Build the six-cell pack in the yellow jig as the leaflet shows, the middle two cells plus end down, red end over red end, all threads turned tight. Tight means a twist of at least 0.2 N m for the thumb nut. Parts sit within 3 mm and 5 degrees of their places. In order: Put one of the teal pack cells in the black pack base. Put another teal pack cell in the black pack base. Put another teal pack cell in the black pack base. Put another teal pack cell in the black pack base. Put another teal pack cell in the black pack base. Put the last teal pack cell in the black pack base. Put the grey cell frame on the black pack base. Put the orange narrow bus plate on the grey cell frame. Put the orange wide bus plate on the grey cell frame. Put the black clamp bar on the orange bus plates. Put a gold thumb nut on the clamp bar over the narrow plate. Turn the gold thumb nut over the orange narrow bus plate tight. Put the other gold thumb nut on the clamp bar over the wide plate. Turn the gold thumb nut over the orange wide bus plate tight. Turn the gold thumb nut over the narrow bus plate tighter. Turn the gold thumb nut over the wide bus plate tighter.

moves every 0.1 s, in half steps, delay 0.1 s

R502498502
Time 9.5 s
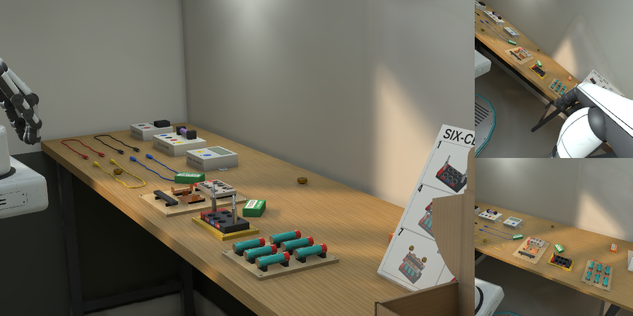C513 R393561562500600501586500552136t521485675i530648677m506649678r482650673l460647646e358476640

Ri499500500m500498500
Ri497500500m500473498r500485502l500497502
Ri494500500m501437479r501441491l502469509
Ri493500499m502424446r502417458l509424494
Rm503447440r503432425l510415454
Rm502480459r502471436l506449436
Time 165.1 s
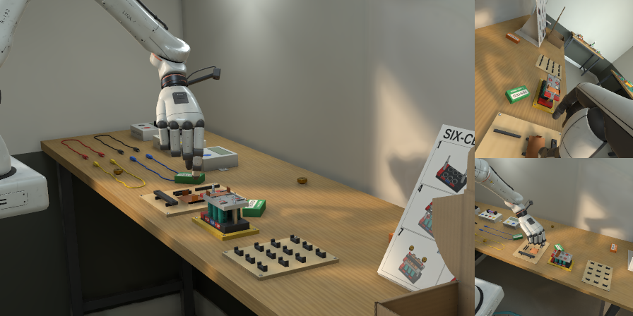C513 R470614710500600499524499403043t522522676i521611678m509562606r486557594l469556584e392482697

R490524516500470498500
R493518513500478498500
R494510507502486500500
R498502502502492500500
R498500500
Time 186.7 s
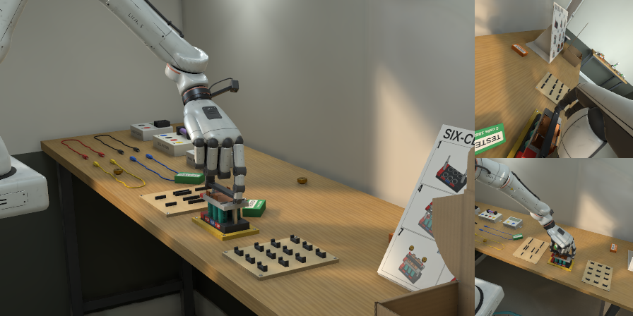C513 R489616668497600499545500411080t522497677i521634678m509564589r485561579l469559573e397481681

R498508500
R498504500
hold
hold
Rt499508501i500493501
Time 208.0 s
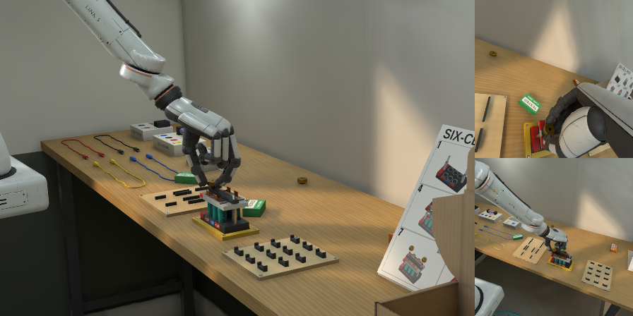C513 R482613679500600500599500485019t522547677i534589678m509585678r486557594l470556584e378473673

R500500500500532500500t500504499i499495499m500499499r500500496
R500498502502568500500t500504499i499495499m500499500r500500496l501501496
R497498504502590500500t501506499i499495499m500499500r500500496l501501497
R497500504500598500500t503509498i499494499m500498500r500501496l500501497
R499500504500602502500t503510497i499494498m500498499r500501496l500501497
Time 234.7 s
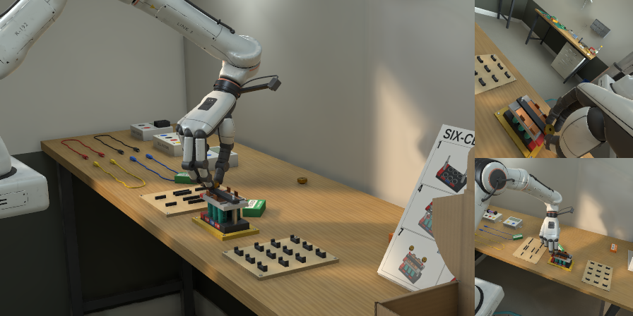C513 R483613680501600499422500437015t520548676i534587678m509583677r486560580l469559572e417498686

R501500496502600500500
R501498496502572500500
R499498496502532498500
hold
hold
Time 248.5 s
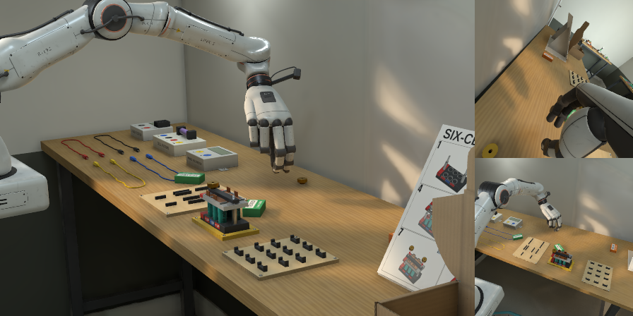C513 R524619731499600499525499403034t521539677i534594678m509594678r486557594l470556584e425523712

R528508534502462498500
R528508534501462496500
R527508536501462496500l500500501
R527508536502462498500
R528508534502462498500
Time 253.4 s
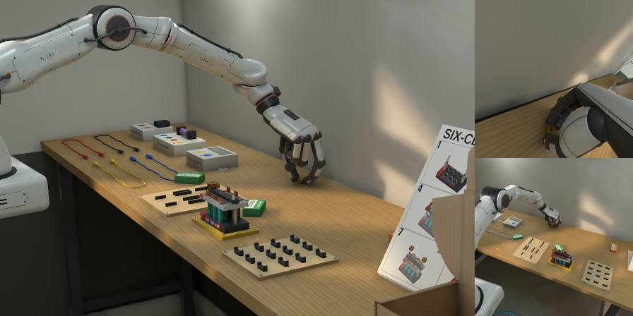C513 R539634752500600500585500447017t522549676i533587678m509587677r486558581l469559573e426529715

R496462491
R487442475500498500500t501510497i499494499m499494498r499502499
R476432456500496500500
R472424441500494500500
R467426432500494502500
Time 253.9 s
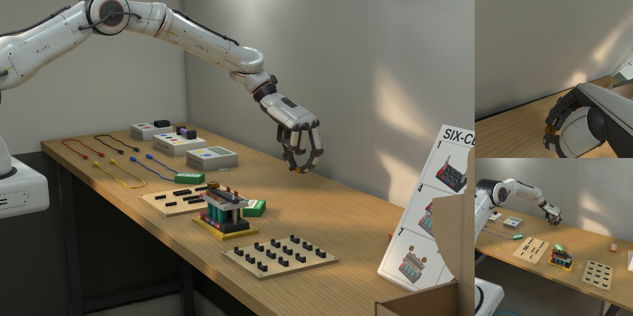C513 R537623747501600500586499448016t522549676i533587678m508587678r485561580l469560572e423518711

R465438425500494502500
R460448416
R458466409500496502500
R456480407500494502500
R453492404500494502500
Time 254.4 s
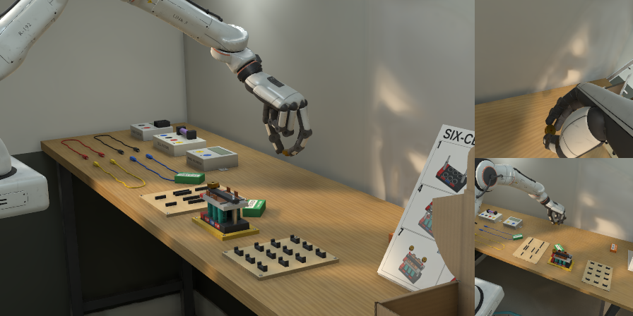C513 R527608726501600500588499453016t522549676i533587678m508586678r485561579l469560572e411496698

R455496405500494500500
R455498405498496500500
R453498404498496502500
R454498407500494502500
R455498405500494502500
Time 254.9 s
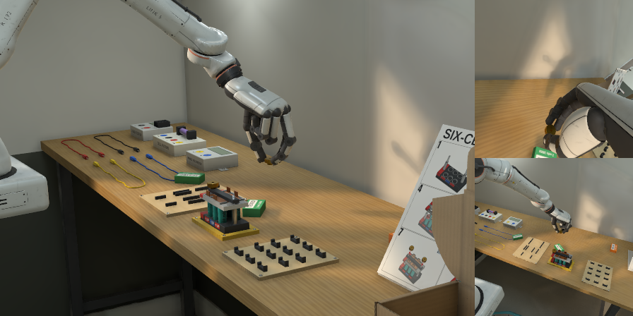C513 R515607700501600500591499458016t522549676i533587678m508586678r485561579l469560572e400484685

R453498404498496502500
R453498404498496500500
R454500407500496500500
R454500407500496502500
R459500412498496502500
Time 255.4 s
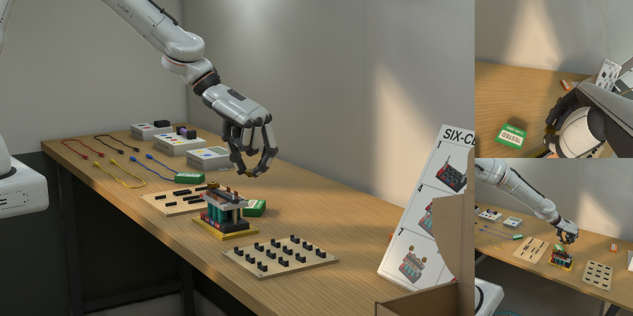C513 R503607675501600501593500463016t522549676i533587678m508586678r485561579l469560572e389477675

R463502421498496500500
R471510445
R482516468
R493512486498500502500
hold
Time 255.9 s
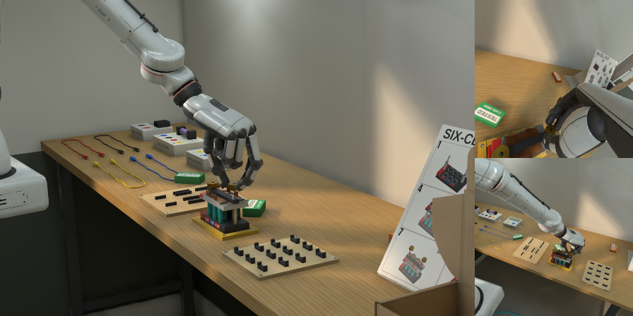C513 R494609657501600500594499466016t522549676i533587678m508586678r485561579l469560572e384475669

hold
hold
hold
hold
R500498502
hold
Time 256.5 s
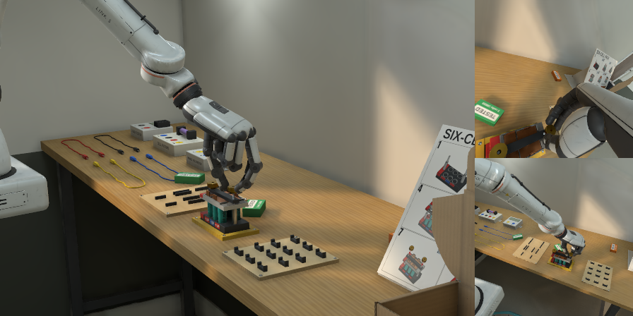C513 R494610657500600499594500466016t522549676i533587678m508586678r485561579l469560572e385475669

hold
hold
R500504500
R500510502
R498510502
R498504500
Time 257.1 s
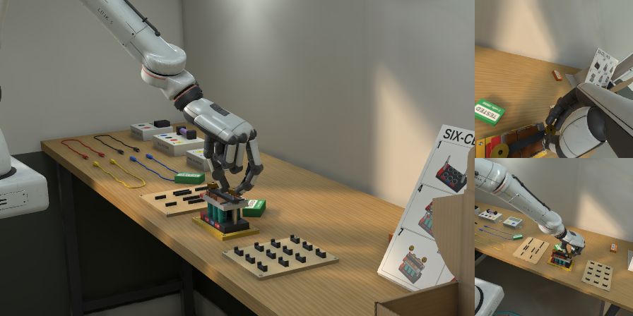C513 R494611657500600500594500466016t522549676i533587678m508586678r485561579l469560572e386476669

R498502500
R498504500
R498506500
Rt500511497i499494498m501496499
R500502500
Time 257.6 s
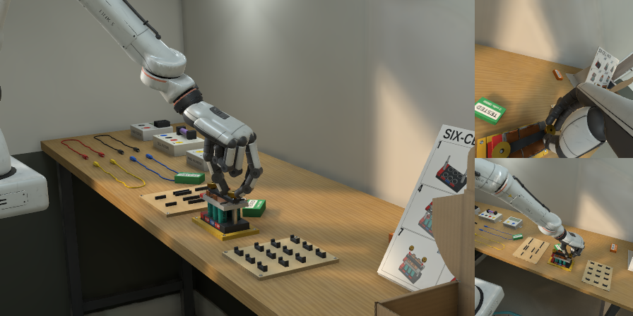C513 R494613657500600499594500466016t522549676i533587678m508586678r485561579l469560572e387476669

R500504500
hold
hold
Rt500513496
R498500500500506500500t501514496i499494498m499495498
R498500500502538500500
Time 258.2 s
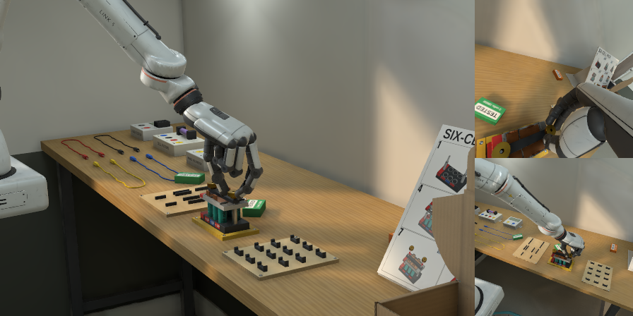C513 R494613657500600499594500465016t521548676i533586678m509586678r485561579l469560572e387476669

R500502502502572500500
R500502502500590500500
R500502502500596500500
R499502504500600502500
R499502504500602502500
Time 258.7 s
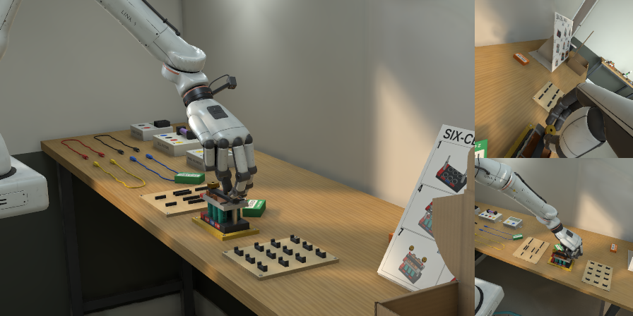C513 R494613657501600501547500412016t521549676i533586678m508586678r485561579l469560572e394479675

R499502504500602502500
R499502504502600502500
R500502502502600502500
R500502502504602503500
R500502502504600503500
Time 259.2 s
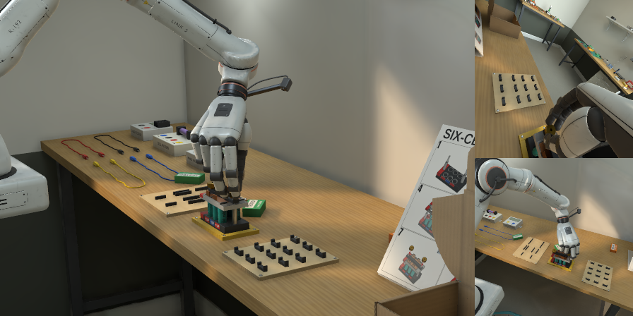C513 R495613658502600499455500410016t521549676i533587678m508587678r485561579l469560572e414493680

R500502502504602503500
R500502502504604501500
R500502502504602501500
R498502502504600501500
R498502502504600499500
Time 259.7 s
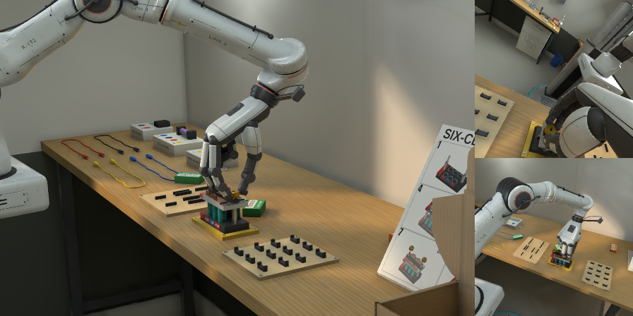C513 R495613658500600498401500485016t521549676i534587678m508586678r485561579l469560572e429510672

R498502502504602499500
R500500500504600499500
R500500502504568499500
R500500502505528497500
R497500504
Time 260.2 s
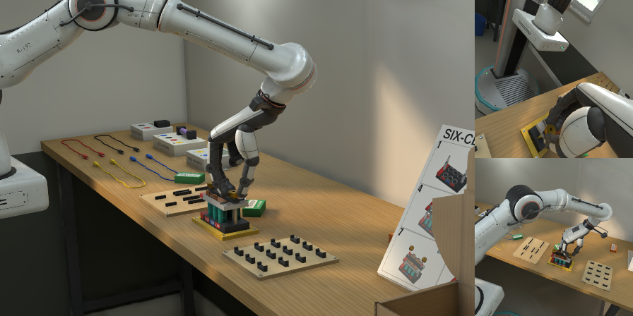C513 R495613657499600499419500558016t522549676i534587678m508586678r485561579l469560572e430513659

hold
Rt501511496m500496498
Rt500505498i500497499m500498499
R499500504500498500500t500499500i500501500m500501500
R499500504500486500500
R499500504500472500500t500499500i500502500m500502500
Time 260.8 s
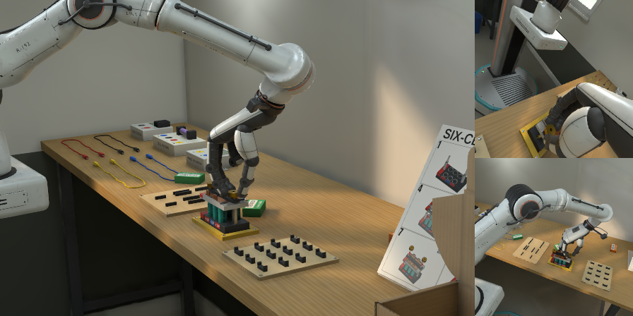C513 R495613657500600499419500559018t522548676i534587678m508586677r485561579l469560572e430513659

R497498504500444498500t500498500i500502500m500503500
R497498504500416500500i500502500
R497498505498404500500
R497498505498400502500t500499500r500499502l500499502
R495496503496400501500t500498500i500499500r501495505l501497507
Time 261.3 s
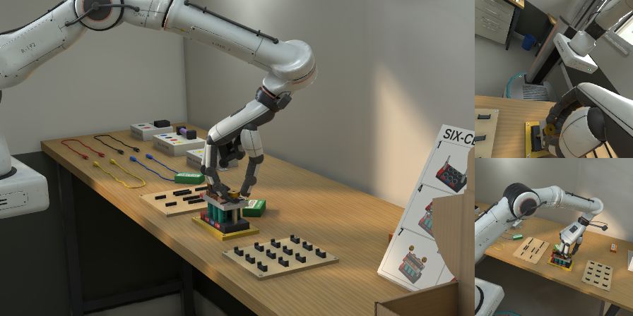C513 R495613658501600501401501514023t522545676i534590678m508589678r485561579l469560572e431513667

R496498501496398499500m500501500r501499507l500498505
R496496501496400499500i500500501r501499505l501498507
R496496501496402501500i500501500r500499503l501499505
R496496501498402502500r499500503l501498504
R496496499498400500500r499500503l501500502
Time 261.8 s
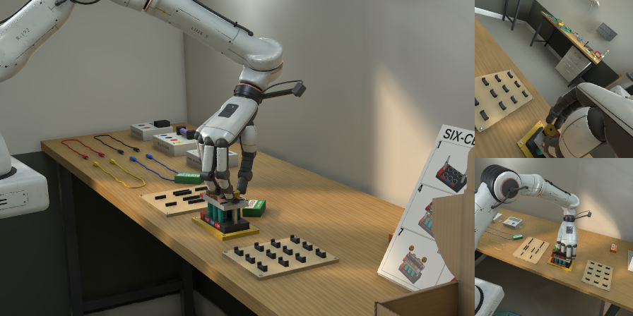C513 R495613658500600500436500423026t521543676i534590678m508591678r487558587l469556581e421499678

R496494499498400498500r500500503l501500502
R496496501498398498500r500500503
R496496501498400500500r500500503
R498496500498402498500r500500503
R498496498498404498500
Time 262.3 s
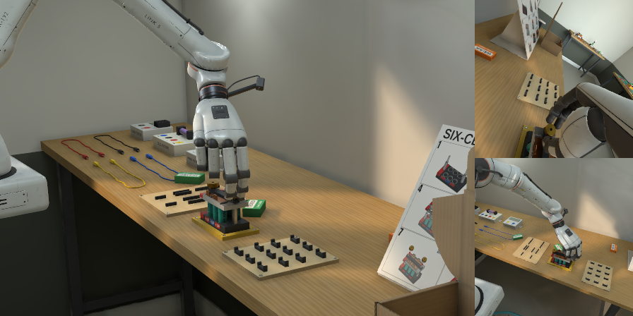C513 R494613658499600500525500403026t521543676i534591678m508591678r486557592l470556584e402483678

R496496497498404498500
R495496497500422498500
R495496497500448498500
R497496495501472496500
hold
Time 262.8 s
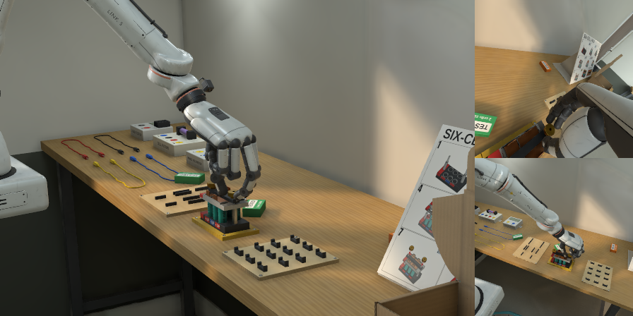C513 R494613657499600499584500446026t521543676i534591678m508591678r486557594l470556584e389477671

hold
R500498502500500500500
Rt500503500i500496500m500496500
hold
Rt500503500i500496500m500496500
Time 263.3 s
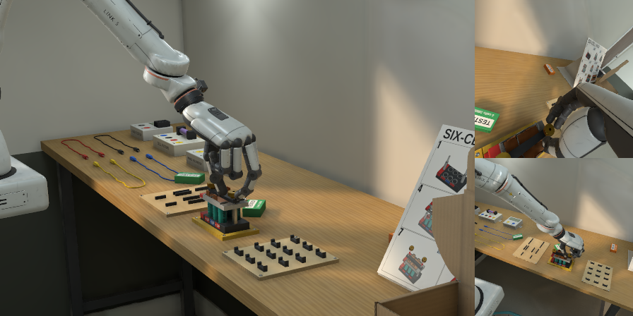C513 R494613657500600500587500451025t521544676i534590678m508590678r486557594l470556584e388476671

Rt500503500i500501500m500496500
R498498500t500501500i499499500m501500500
Rt500504499i499496499m500499499r500500497l500500498
Rr500500496l501500496
R498500500500502500500t500505499i500495499m500498500r500500496
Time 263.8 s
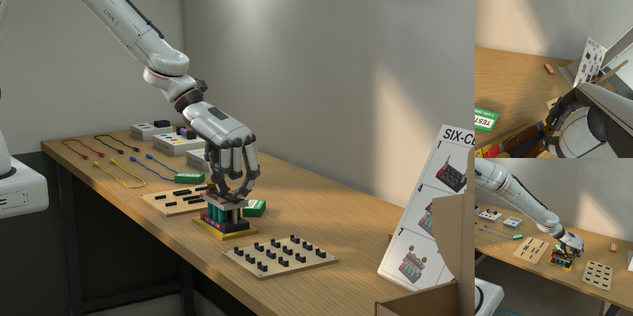C513 R494613657500600500587500451019t522546676i534588678m509585677r486557593l470556584e388476671

R498500500500528500500t500505499m500498500r500500496l501501496
R500498500502566500500t500506499i499495499r500500496l501501496
R502498502500590500500t501507498i499494498m500498499r500500496
R499500504500598500500t503509498m500497499r500501496l500501497
R499500504500604502500t503512497i499494499m500497499r499501496l500501497
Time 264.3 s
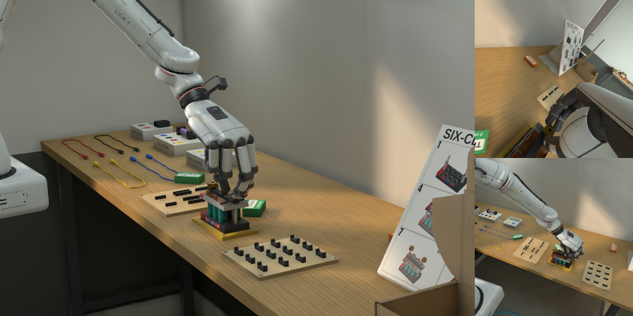C513 R494613656501600501567500426017t520547676i534587678m509584677r486557587l471557578e393479674

R500500502500606502500t504513496i498493498m500496498r499501496l500501497
R502500502502608502500t504515496r499501497l500501497
R502500502502610502500r500502498l500501498
R502500500502610502500t504514496i499492498r500502498
R502500498502608502500l500501499
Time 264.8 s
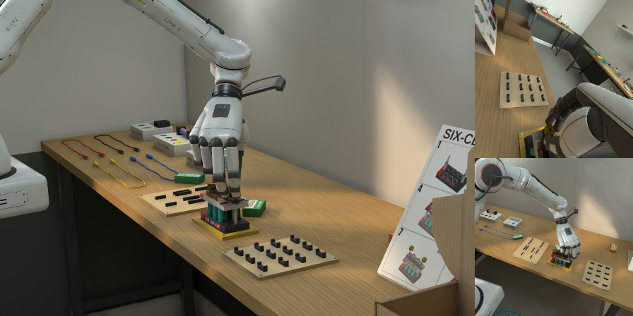C513 R494613657501600500465500406015t520548676i534586678m509583677r486559581l469559573e413492679

R502500498504606501500r499502499
R501500496504608501500
R501500496504610501500
R501500496502608500500
R499500494502608498500
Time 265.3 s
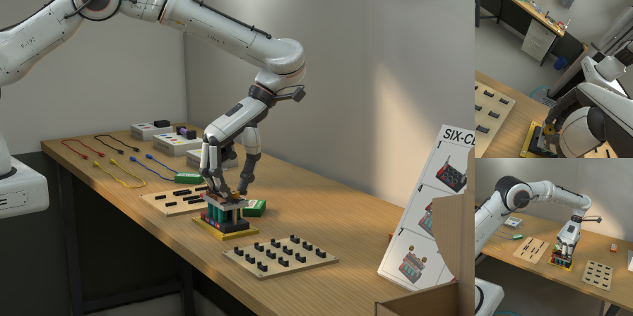C513 R495613658500600499402500480015t520548676i534586678m509583677r485561580l469560572e430511671

R499500494504608499500
R499498494504590499500t503508498i499495498m500498499
R499498496502550498500t501501500i500499500m500499500
R496498497503510496500t500499500i500501500m500501500
R496496497503482496500t500498500i500501500m500501500
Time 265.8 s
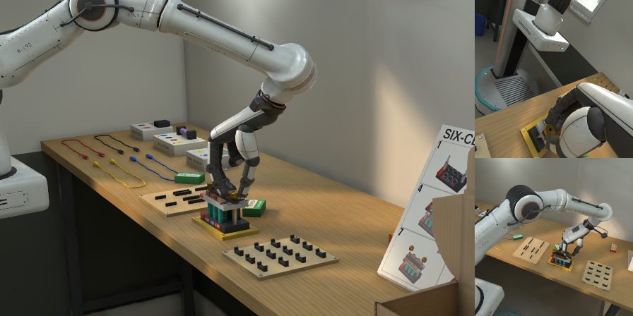C513 R495613657499600499419500558016t520548676i535587678m509584677r485561580l469560572e430513659

R496496499500458498500t500498500i500502500m500502500
R496498501498430500500t500498500i500502500m500503500
R497498504498410500500i500503500m500502499
R497498504498402502500
R496498501498400502500r501500500l499500500
